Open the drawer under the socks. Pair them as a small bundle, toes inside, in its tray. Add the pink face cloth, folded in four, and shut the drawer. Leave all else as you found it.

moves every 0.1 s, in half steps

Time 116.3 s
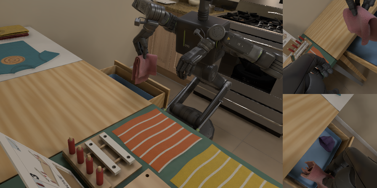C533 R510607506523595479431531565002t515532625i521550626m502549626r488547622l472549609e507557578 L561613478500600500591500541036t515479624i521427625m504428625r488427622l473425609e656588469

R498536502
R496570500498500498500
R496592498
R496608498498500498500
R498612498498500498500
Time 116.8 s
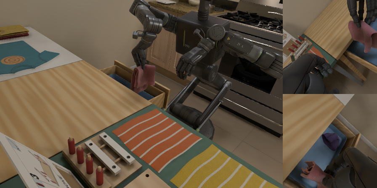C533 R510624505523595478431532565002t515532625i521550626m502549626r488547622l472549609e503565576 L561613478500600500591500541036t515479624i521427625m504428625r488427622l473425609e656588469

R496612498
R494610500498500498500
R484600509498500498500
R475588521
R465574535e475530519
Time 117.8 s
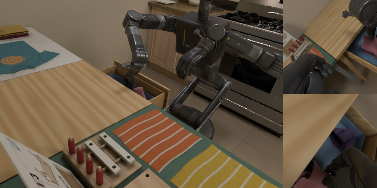C533 R497665515522596480431530566002t515532625i521550626m502549626r488547622l472549609e494584580 L561613478500600500591500541036t515479624i521427625m504428625r488427622l473425609e656588469

R465548535508500510500
R471542531508500510500
R477530525
R483520517504500504500
R490508510
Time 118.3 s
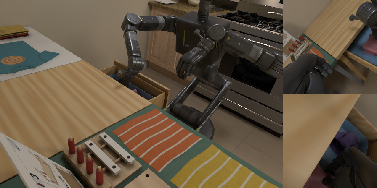C533 R490674521516598485429522567002t515533624i521550626m502549626r488547622l472549609e492588582 L561613478500600500591500541036t515479624i521427625m504428625r488427622l473425609e656588469

hold
hold
hold
Rt504534485i498482491m503492495r500503500l499503500
R500494502t502516494i500501499m502504498r499511501l498510501
Rt500494499i500519501m502520499r499520501l498522501
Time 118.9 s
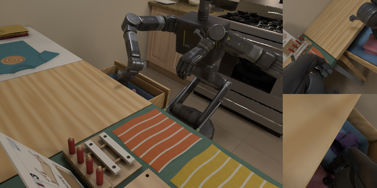C533 R489674522515598486429521567004t515535624i521555626m503554626r487553622l471555610e492588582 L561613478500600500591500541036t515479624i521427625m504428625r488427622l473425609e656588469

R502492502t500484500i500518499m501520500r500522500l500524500
R502492502t499480501i499520498m501516499r501515499l501515500
R500490502t500486501m501512500r501508499l501508499
R500484502t500496500i500506500m500506500r500506499l501505499
R500476502l501504499
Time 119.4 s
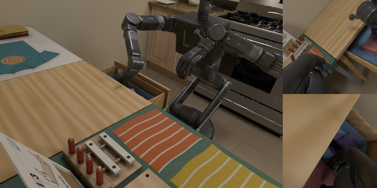C533 R490672522515598486429521567044t515517624i521577625m504576625r487573622l472576609e492587582 L561613478500600500591500541036t515479624i521427625m504428625r488427622l473425609e656588469

R500462502
R500452504t500501500i500499500
R502442506m500499500
R502436508498500500500
R501430516492498498500
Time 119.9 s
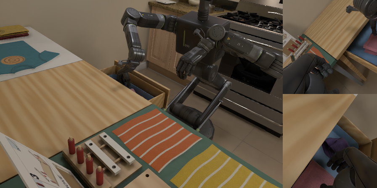C533 R490660522515598485429522567042t515518624i521575625m504575625r487575621l472578609e491581585 L561613478500600500591500541036t515479624i521427625m504428625r488427622l473425609e656588469

R499424524486496497500
R499418532482494497500
R499418534480494495500e479452575
R499434528482494495500
R499452520488496498500
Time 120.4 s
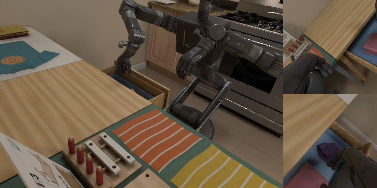C533 R490643528519594472427533560042t515518624i521575625m504575625r487575621l472578609e487570600 L561613478500600500591500541036t515479624i521427625m504428625r488427622l473425609e656588469

R502476512
R502490506498500500500
hold
R500498502
hold
R504498510498500498500t500505500i500495500m500494500r500495500l500494500
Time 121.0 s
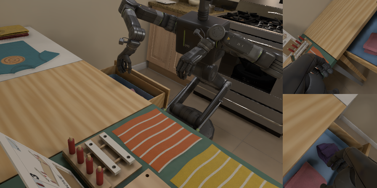C533 R490641529519594471427534559042t515518624i521575625m504575625r487575621l472578609e486569603 L561613478500600500591500541036t515479624i521427625m504428625r488427622l473425609e656588469

R513498526494502496500t500511500i500489500m500489500r500489500l500488500
R528498553486502491500t500512500i500488500m500488500r500488500l500488500
R543498582478504489500t500511500i500488500m500489500r500489500l500489500
R552500602475506485500t500503500i500495500m500495500r500495500l500495500
R558500610473506483500t500503500i500496500m500497500r500497500l500497500e485518640
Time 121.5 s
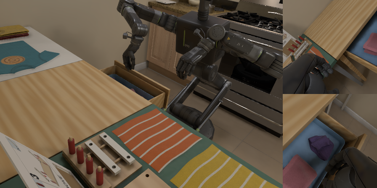C533 R498641545526586457432548555014t515531624i521561625m504560625r487561621l472563609e482570621 L561613478500600500591500541036t515479624i521427625m504428625r488427622l473425609e656588469

R554506610473506483500t500503500
R544516608473506485500t500505499i500497499m500498499r500499500
R528534601475506485500t500501500i500499500m500499500
R511552590477504485500t500501500
R499568572480504487500
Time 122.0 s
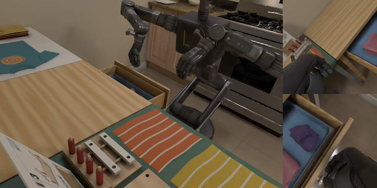C533 R506648567533571438441567546010t515534624i521559625m504559625r487560621l472562609e484582656 L561613478500600500591500541036t515479624i521427625m504428625r488427622l473425609e656588469

R496578550486502491500
R493578524492502496500
R490570502
R483552485500500500500
R475530475e481492463
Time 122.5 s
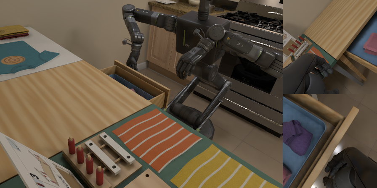C533 R503664570535567435444571543009t515535624i521559625m504559625r487560621l472562609e486591664 L561613478500600500591500541036t515479624i521427625m504428625r488427622l473425609e656588469

R465510467e481486461
R457498458
R446494446i501503501
R436496438
R430496433i501503501
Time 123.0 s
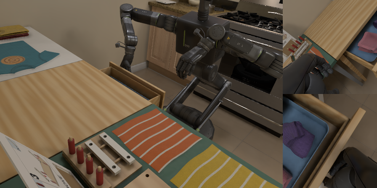C533 R493665560535567435444571543008t515534624i520557625m504559625r487560621l472562609e482589654 L561613478500600500591500541036t515479624i521427625m504428625r488427622l473425609e656589469

R428494431i502504501
R428494431i502505501e484490435
R429494429
R428494431i502505501
R430494431i501506502
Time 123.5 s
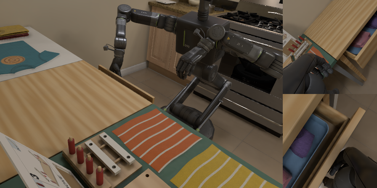C533 R477665544535567435444571543009t515534624i521558625m504559625r487560621l472562609e479587639 L561613478500600500591500541036t515479624i521427625m504428625r488427622l473425609e656589469

R434496438
R442494444i501506502
R454496456
R465494465i502507501
R475496475
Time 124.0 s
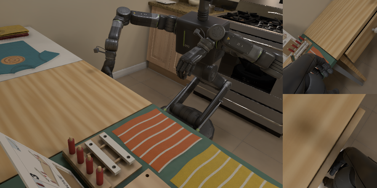C533 R466665534535567435444571543009t515534624i521559625m504559625r487560621l472562609e478589627 L561613478500600500591500541036t515479624i521427625m504428625r488427622l473425609e656589469

R483496483
R486496489
Ri501506502
hold
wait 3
R496496498
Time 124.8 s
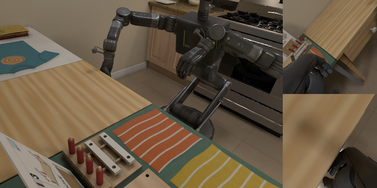C533 R465665532535567435444571543010t515534624i521559625m504559625r487560621l472562609e478590625 L561613478500600500591500541036t515479624i521427625m504428625r488427622l473425609e656589469

R494496496i501506502
hold
R494496496
R494496496
R494496496
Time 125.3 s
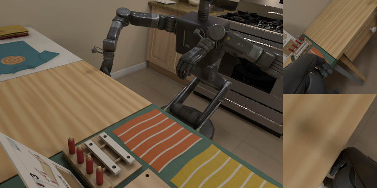C533 R464665531535567435444571543010t515534624i521559626m504559625r487560621l472562609e478590625 L561613478500600500591500541036t515479624i521427625m504428625r488427622l473425609e656589469

R494496496
R494496496
R492496496
R492496494i501506501
Re502492494
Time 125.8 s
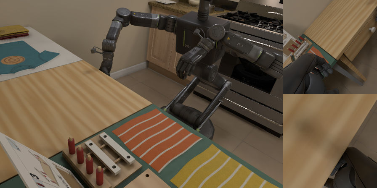C533 R463665531535567435444571543010t515534624i521559626m504559625r487560621l472562609e478590624 L561613478500600500591500541036t515479624i521427625m504428625r488427622l473425609e656589469

R494496496
R494496496
hold
R492498496i502506501
hold
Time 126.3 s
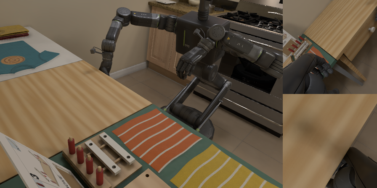C533 R463665530535567435444571543009t515534624i521559625m504559625r487560621l472562609e478589623 L561613478500600500591500541036t515479624i521427625m504428625r488427622l473425609e656589469

R494496496
R494494494
R492496494
R490496494
R490496492
R500498500500500500500i502508502
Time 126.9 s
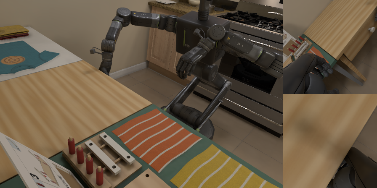C533 R462665530535568435444571544009t515534624i521558625m504559625r487560621l472562609e478589622 L561613478500600500591500541036t515479624i521427625m504428625r488427622l473425609e656588469

R500496500498500500500
hold
R498496500
hold
hold
R506492506498500502500t500497500i501510502m500503500r500503500l501503500 Lt500503500i500497500m500497500r500497500l500497500
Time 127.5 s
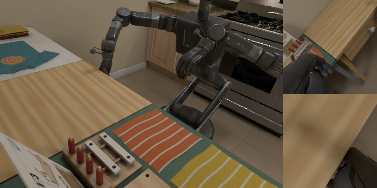C533 R463665530535567435444571543010t515534624i521560625m504559625r487560621l472562609e478589623 L561613478500600500591500541036t515479624i521427625m504428625r488427622l473425609e656589469

R515488517t500491500i501517501m500509500r500508500l501508500 Lt500508500i500492500m500491500r500491500l500493500
R529480533500498502500t500486500i501522500m500513500r501510500l500511500 Lt500514500i500487500m500486500r500487500l500486500
R540472548502496504500t500483500i500516498m500514500r500515500l500514500 Lt500517500i500483500m500483500r500485500l500486499
R540456559508490510500t500482500i499511499m500515500r500518500l500517500 Lt500515500i500486500m500486500r500485500l500489498
R534444565511484516500i499504500m500513500r500513500l501512500 Ll500494498
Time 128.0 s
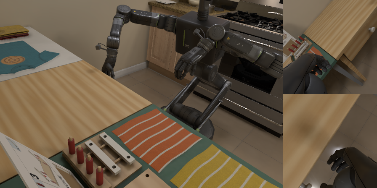C533 R469660538534569437441568543048t515517624i522584625m504576626r487577622l472579610e478586632 L561613478500600500591500541072t515497625i521409625m504409625r488410622l472409608e656588469

R526432567517478521500i499501500r500508500 Ll500495498
R523428569519476525500l500503500e514454551
R522424567519476525500
R520428565517476525500
R516444553515480519500
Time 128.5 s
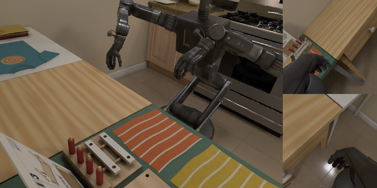C533 R474645554530583453422549538060t515509624i521585625m504584625r487584622l473587609e482576645 L561613478500600500591500541080t515501624i521406625m504406625r487405622l473405607e656588469

R511458538511486514500
R507476518
R504490508
hold
hold
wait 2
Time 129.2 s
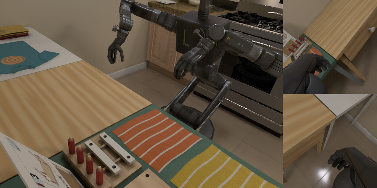C533 R475640560527587459417543536060t515509624i521585625m504584625r487584622l473587609e483575649 L561613478500600500591500541080t515501624i521406625m504406625r487405622l473405607e656588469

R502498500
R502498498 L502498500
hold
hold
hold
hold
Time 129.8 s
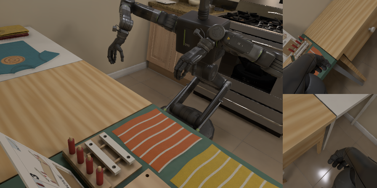C533 R475640559527587459417543536060t515509624i521585625m504584625r487584622l473587609e483575648 L561613478500600500591500541080t515501624i521406625m504406625r487405622l473405607e656588469

hold
hold
hold
hold
hold
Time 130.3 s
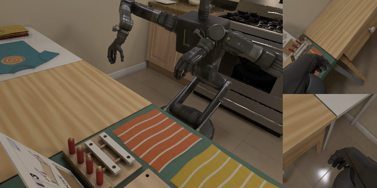C533 R475640559527587459417543536060t515509624i521585625m504584625r487584622l473587609e483575648 L561613478500600500591500541080t515501624i521406625m504406625r487405622l473405607e656588469

done
